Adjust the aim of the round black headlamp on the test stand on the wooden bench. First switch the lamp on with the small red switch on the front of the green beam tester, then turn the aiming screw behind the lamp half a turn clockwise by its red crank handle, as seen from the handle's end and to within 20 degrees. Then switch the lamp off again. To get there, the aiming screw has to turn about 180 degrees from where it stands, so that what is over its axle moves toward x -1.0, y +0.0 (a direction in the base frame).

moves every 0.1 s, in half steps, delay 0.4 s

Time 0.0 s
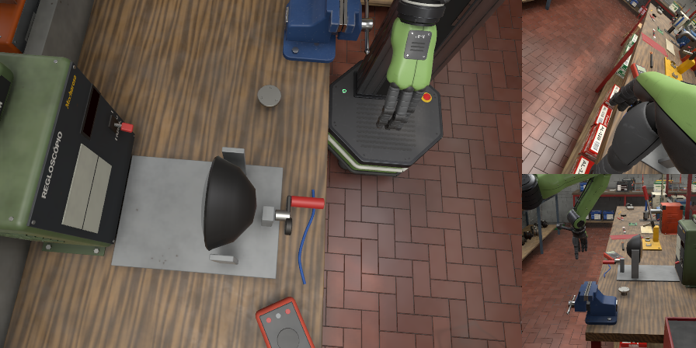C574 R558637325500600500492500400096t515488623i521606624m504606625r487607622e523527367

hold
Rt507504501i500503499m500501500
Rt537527501i501509496m500509499r500504499
Rt557557487i503525486m500522495r499513495
Rt549581466i505530479m500538483r497528485
Rt509586453i504527478m500534480r496530480
Rt485559465i503515485m501521484
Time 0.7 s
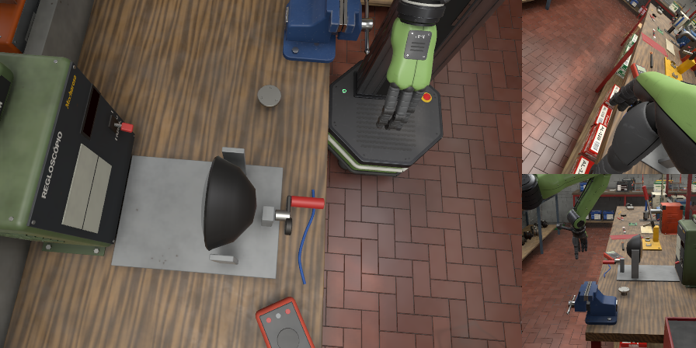C574 R558637325500600500492500400096t517489623i521606624m504606625r487607622e523527367

Ri501505495m501508492r498509492
R500500500t487509497i501503497m500501499
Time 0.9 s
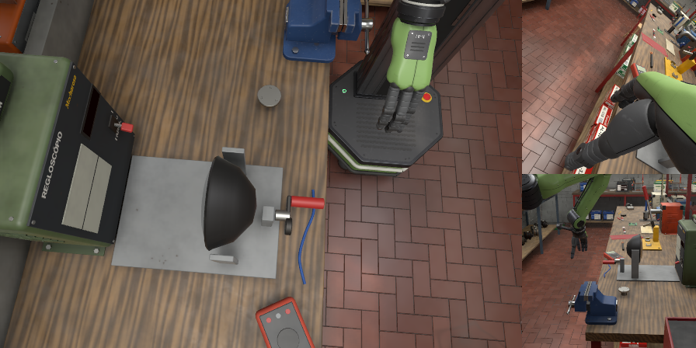C574 R558637325500600500492500400088t554514623i522616620m504617624r487612620e523527367

Rt494498506i501494506m500470519r500488510
Rt491489513i502483513m500415516r503439521
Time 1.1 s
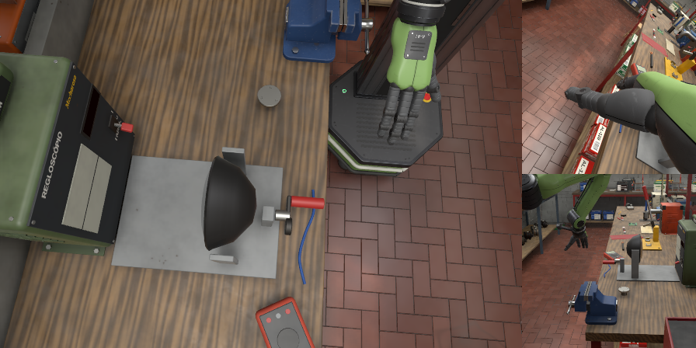C574 R559637325500600500492500400052t580573592i525635606m504645611r485634608e523527367

Rt485483515i502476517m501395473r506402492
Rt479483511i502485509m501427444r506416449
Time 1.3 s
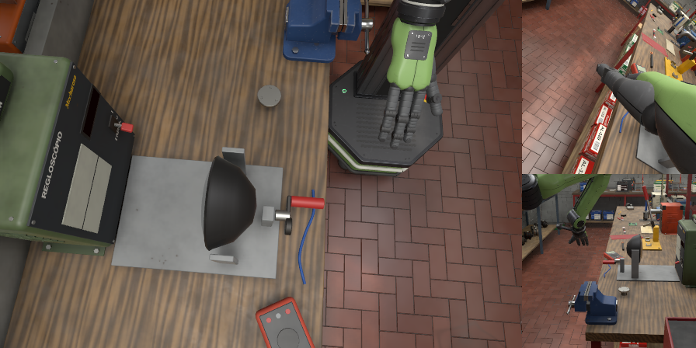C574 R559637325500600500492500400032t563599577i526639602m505652604r483642600e523527367

Rt484489505i501489506r503460440
Rt490494502i500492503
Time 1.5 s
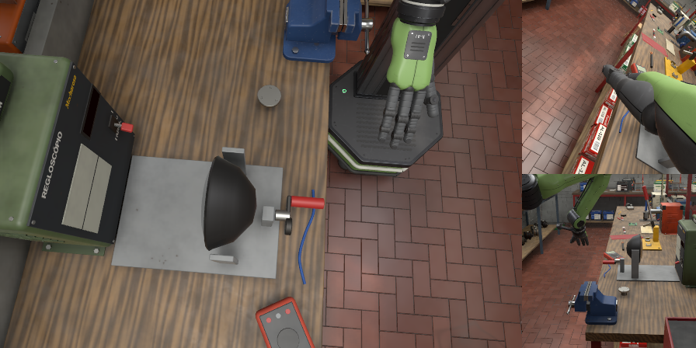C574 R558637325500600500492500400026t558601578i527639603m504644610r483640603e523527367

Rt497497500m500500493
Rt499498501m500501494r500501498
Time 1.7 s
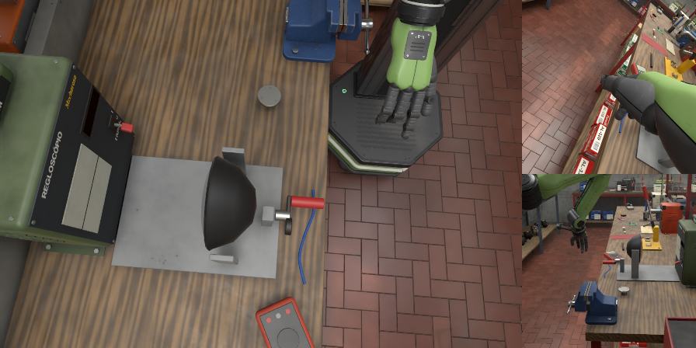C574 R558637325500600500492500400000t550591590i528623615m505565616r487577619e523527367

R487504501500498504500t500498500
R467508498498494511500
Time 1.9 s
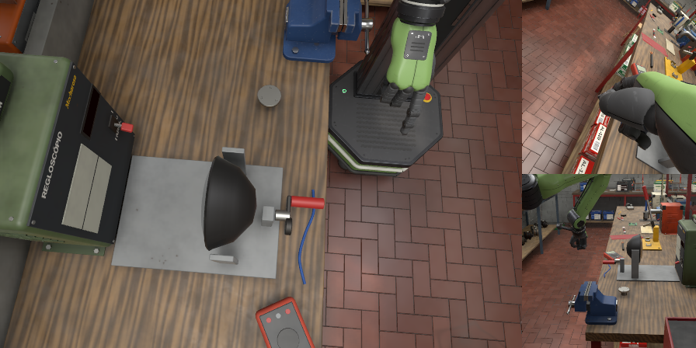C574 R558637325500600500492500400000t536582594i529616619m505540573r490537569e523527367

R441514497495490519500
R420518499493486526500
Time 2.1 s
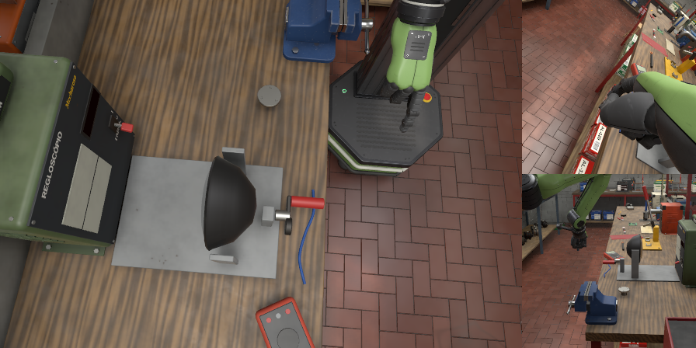C574 R558637325500600500492500400000t533580594i529610621m505539568r490537559e523527367

R408520502495486530500
R406518500496484534500
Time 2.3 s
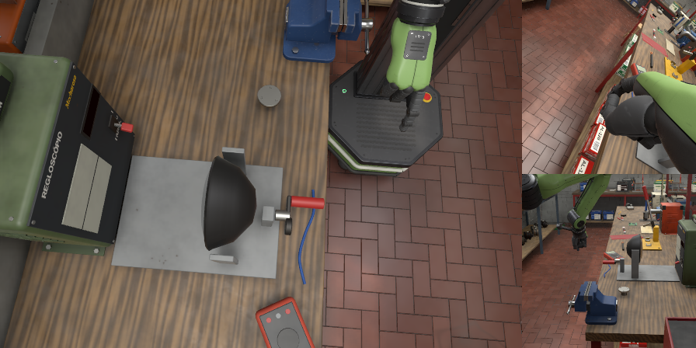C574 R558637325499600500492500400000t533579595i529610621m505540564r490538559e523528368

R408516502497484536500
R409514503499486535500
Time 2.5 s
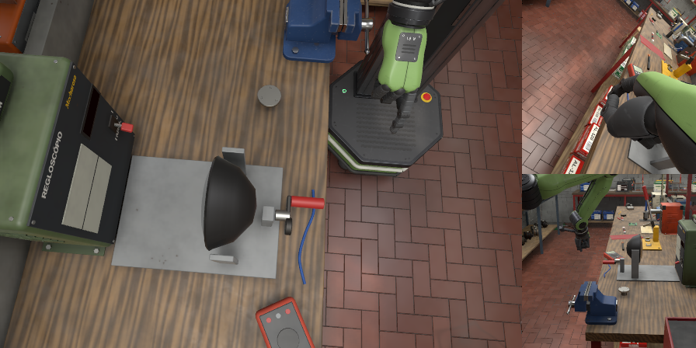C574 R552638324493600498496498400000t533578594i529610621m505540564r490538559e519531373

R410514505499486535500
R408512506499486535500
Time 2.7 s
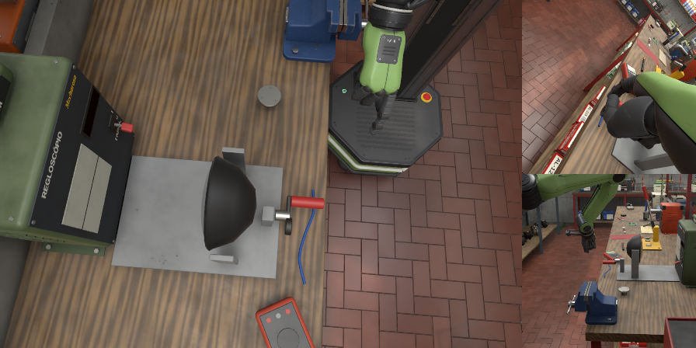C574 R542640324483598495501495400000t533578594i529610621m505540564r490538559e515536381

R409512508501488536500
R410510507504488537500
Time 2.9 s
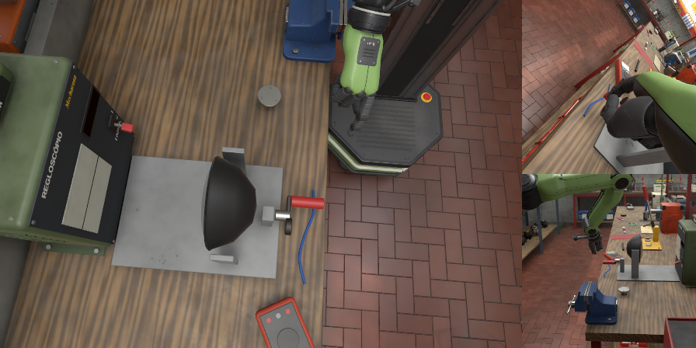C574 R532642324471595492508495400000t533578594i529610621m505540564r490538559e512541389

R414508506506488536500
R416508505506490536500
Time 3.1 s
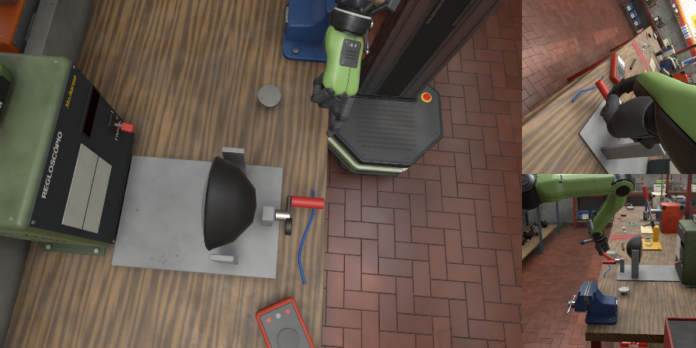C574 R522643324460591490513495401000t533578594i529610621m505540564r490538559e510547397

R416510505506490536500
R417510507508490536500
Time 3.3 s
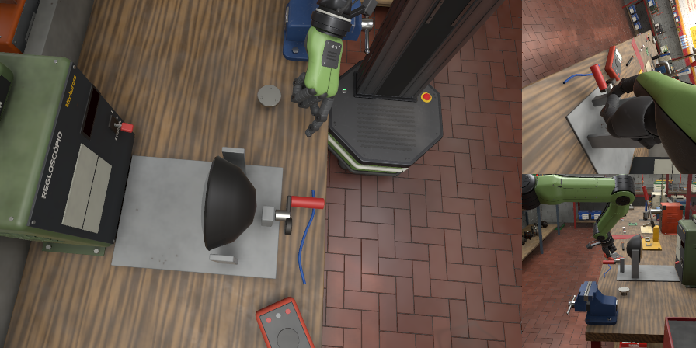C574 R512645325450586488518497402000t533578594i529610621m505540564r490538559e509554405

R418510504509492535500
R417508502510494537500
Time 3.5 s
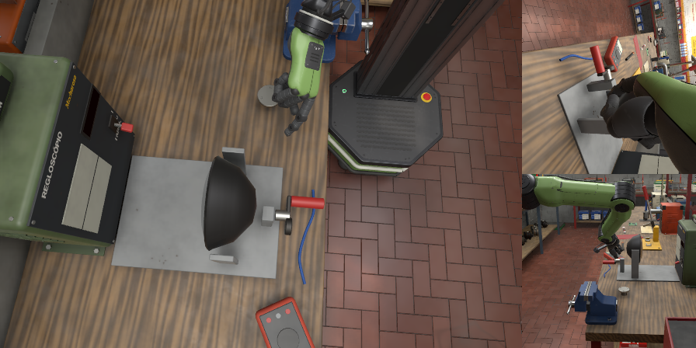C574 R503645326439579488522502403000t533578594i529610621m505540564r490538559e510559409

R418510500512494536500
R420510499514494535500
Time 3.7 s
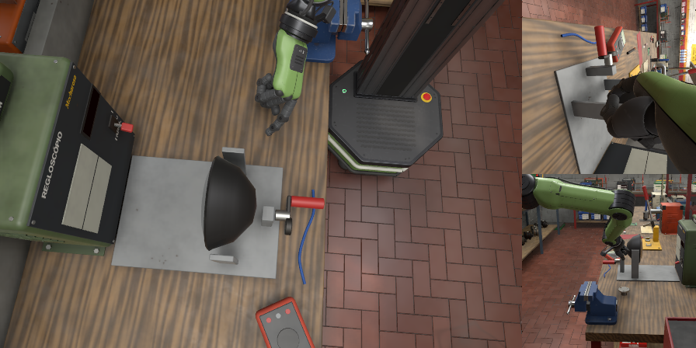C574 R494646326430571487525507403000t533578594i529610621m505540564r490538559e511566415

R420510499516496535500
R421510496517498532500
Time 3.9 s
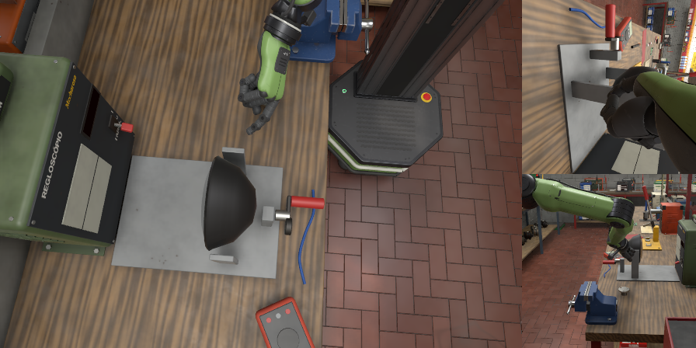C574 R485647327423562487527513405000t533578594i529610621m505540564r490538559e513572418

R431508495515500526500
R446506493512502519500
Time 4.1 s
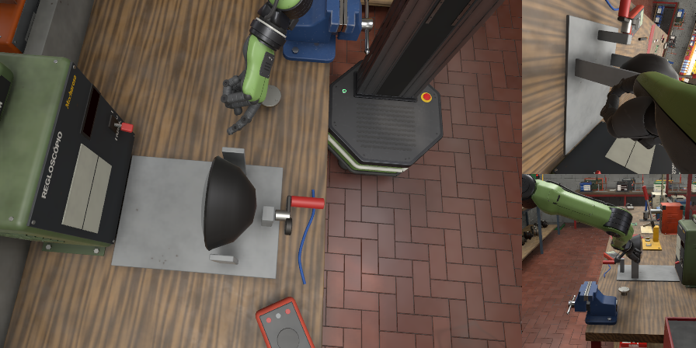C574 R476647327416552488526521406000t533578594i529610621m505540564r490538559e515580419

R466500494509502512500
hold
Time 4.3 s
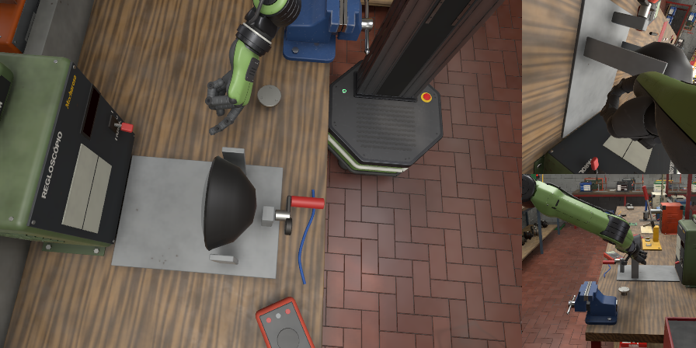C574 R467648328410543489525529408000t533578594i529610621m505540564r490538559e518587419

R497498499501500502500
R500498500
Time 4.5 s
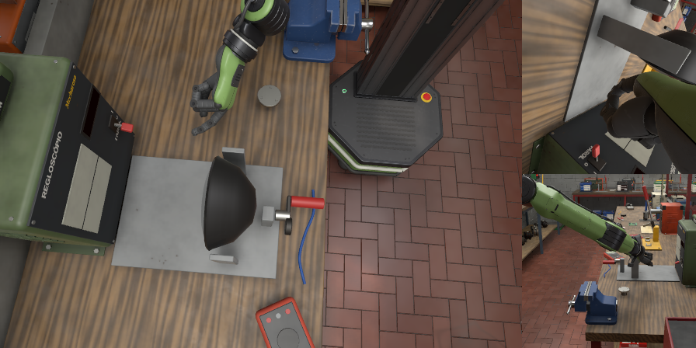C574 R460649327406534492522537410000t533578594i529610621m505540564r490538559e520593416

hold
hold
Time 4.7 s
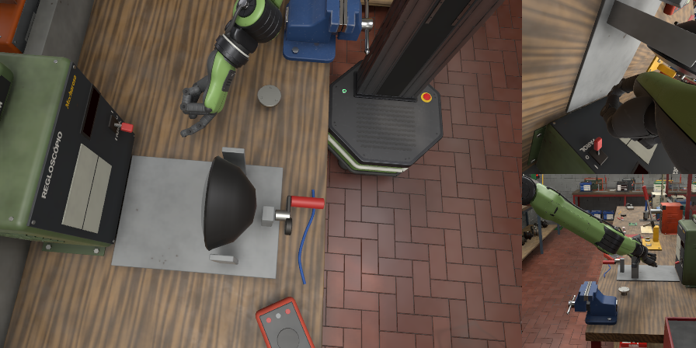C574 R456649327405530493519541411000t533578594i529610621m505540564r490538559e522596414

R483502500504504505500
R461504500507508508500
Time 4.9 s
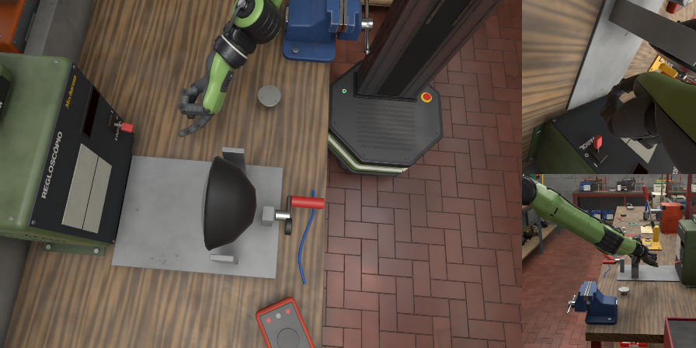C574 R455649327405530493519541411000t533578594i529610621m505540564r490538559e522596413

R439508498507514508500
R428506498507520506500
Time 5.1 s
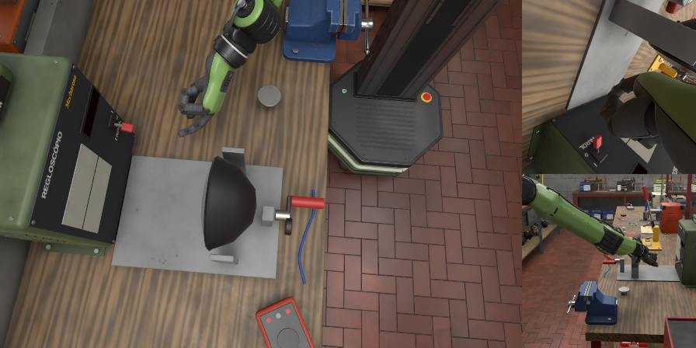C574 R455649327405529493519541411000t533578594i529610621m505540564r490538559e522596413

R435504500502522499500
R451500500496524495500
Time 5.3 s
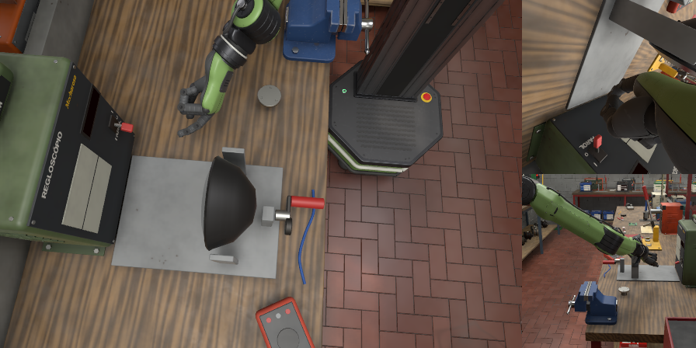C574 R454649327404528494518542411000t533578594i529610621m505540564r490538559e522597412

R463498504493522494500
R470494505493520494500
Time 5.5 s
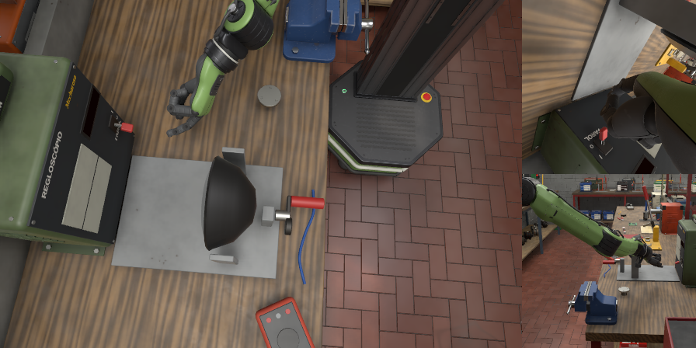C574 R448650327403526500512545412000t533578594i529610621m505540564r490538559e524600408

R478486504495512498500
R483474500497502503500
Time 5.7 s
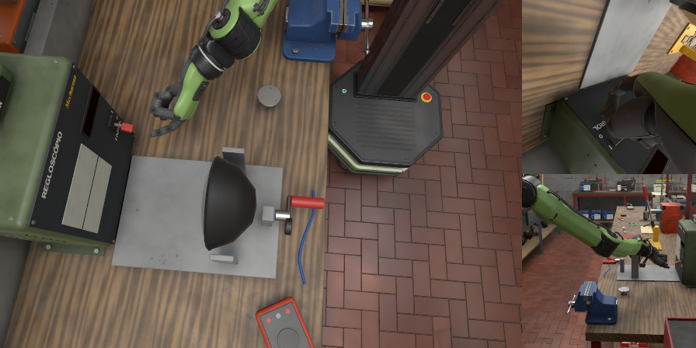C574 R441651327403525508505546411000t533578594i529610621m505540564r490538559e526602400

R487464501502492510500
R494460502505488513500i499499501
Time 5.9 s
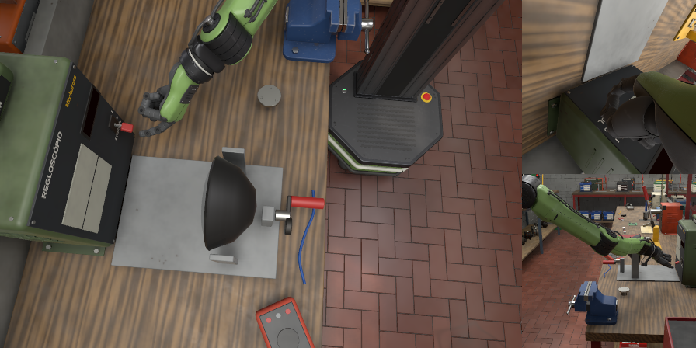C574 R437651328405528515499544410000t533578594i529610621m505540564r490538559e526602395

R499462503504488511500i498499501
R504474500506488509500i498498501
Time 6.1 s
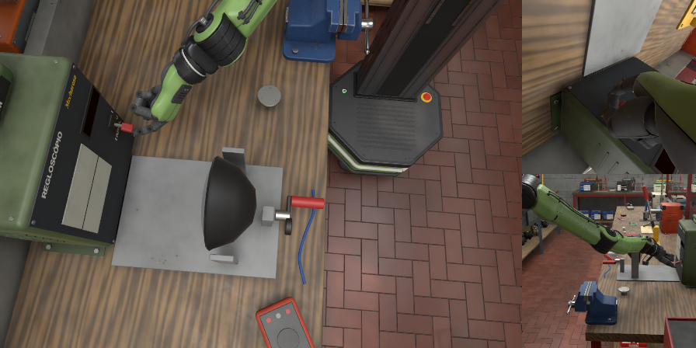C574 R434650328406529519495542410000t533578594i529610621m505540564r490538559e526601392

R512486497506486509500
R520492496507486508500
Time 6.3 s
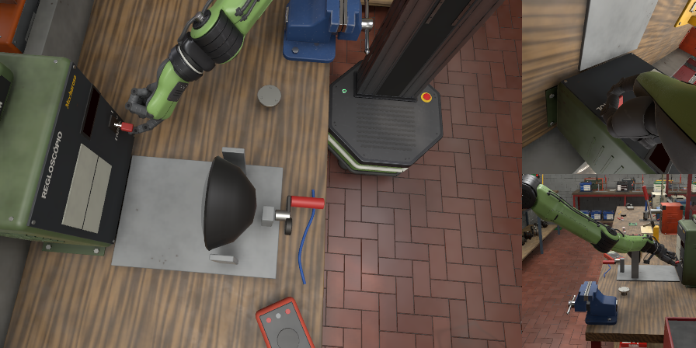C574 R433647328405527517496543410000t533578594i531611620m505540564r490538559e526600393

R531494497509482507500
R541496495512478508500
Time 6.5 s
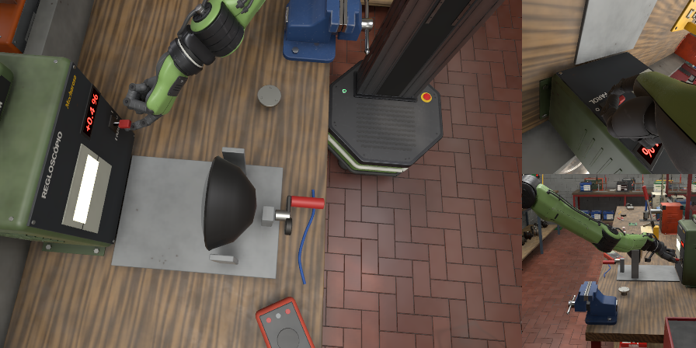C574 R433643328403522513498544410000t533578594i529610621m505540564r490538559e524599396

R555500491516472509500
R567504491518470508500
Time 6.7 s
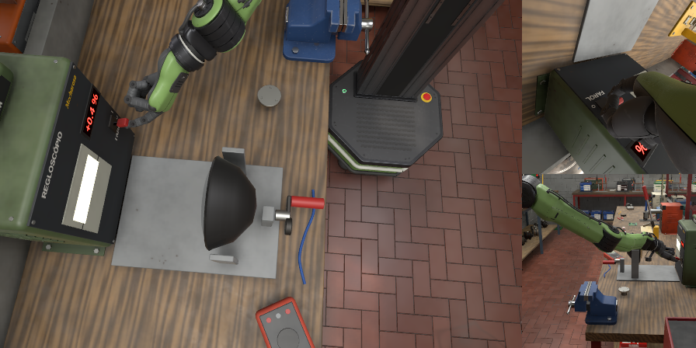C574 R434641328402519509501546411000t533578594i529610621m505540564r490538559e523598399

R580508490520468507500
R590512488520468507500
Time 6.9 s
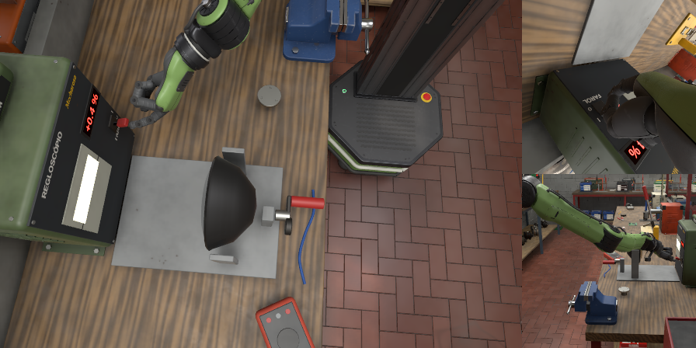C574 R437640327401517504505549413000t533578594i529610621m505540564r490538559e522597403

R597516490520470507500
R603520490519470505500
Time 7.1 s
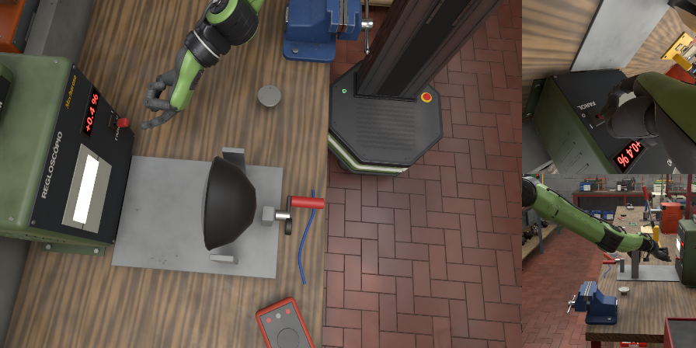C574 R442640326401514495511554416000t533578594i529610621m505540564r490538559e521596407

R605520489516470502500
R605518489511472500500
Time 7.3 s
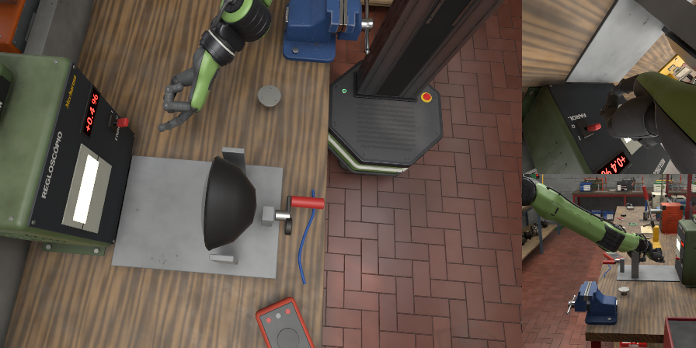C574 R450641325402511485519560422000t533578594i529610621m505540564r490538559e520594412

R601512484506476498500
R596506475499478496500
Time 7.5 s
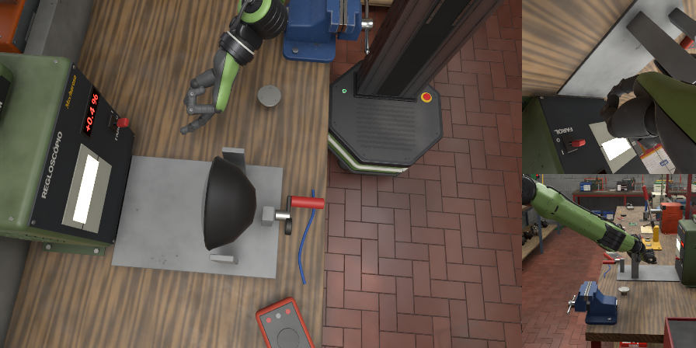C574 R460642323404510475526566429000t533578594i529610621m505540564r490538559e520593415

R589498463491480495500
R581492449484484493500
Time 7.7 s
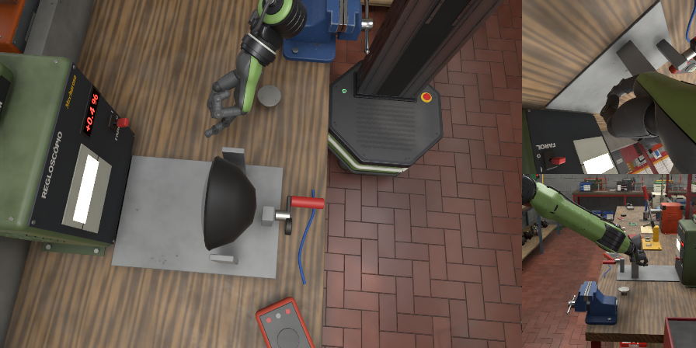C574 R471644321407511465532570436000t533578594i529610621m505540564r490538559e521593418

R573486439479488489500
R568482433476490488500
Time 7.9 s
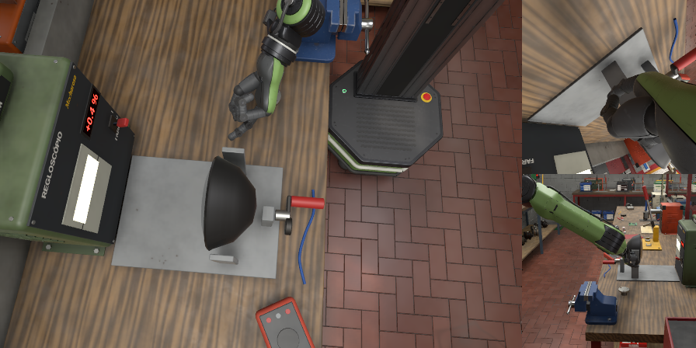C574 R482646319410512458538571441000t533578594i529610621m505540564r490538559e522594420

R563482430476492488500
R557484431476496488500
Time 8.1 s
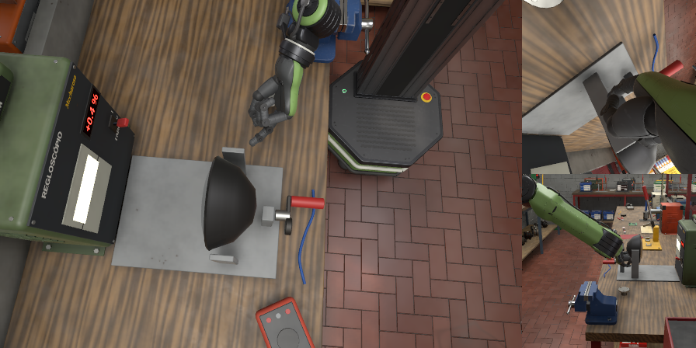C574 R491646316414513451543569442000t533578594i529610621m505540564r490538559e524598420

R544488442480498488500
R533492457486498492500
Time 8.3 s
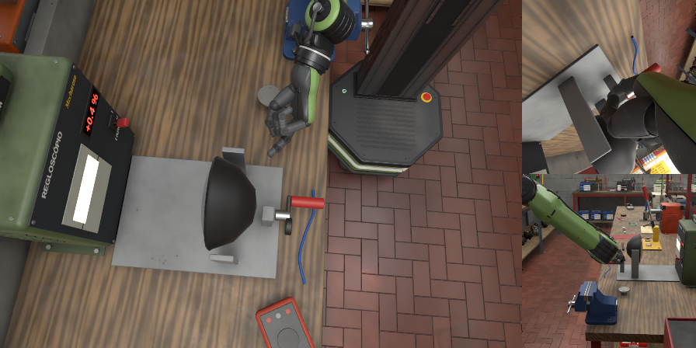C574 R499644309416512446548563439000t533578594i529610621m505540564r490538559e528604419

R517498478492498497500
R508500493
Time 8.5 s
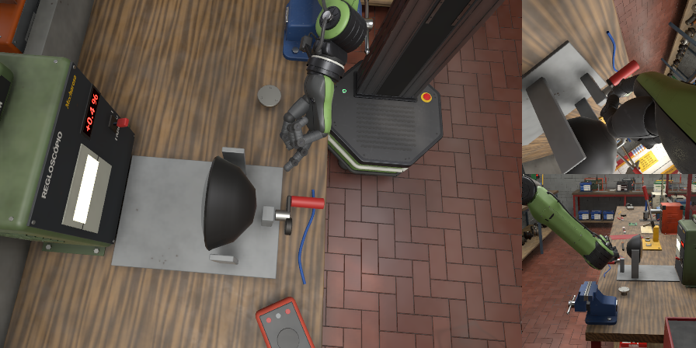C574 R505642302419511443552556436000t533578594i529610621m505540564r490538559e533610415

hold
R501500502
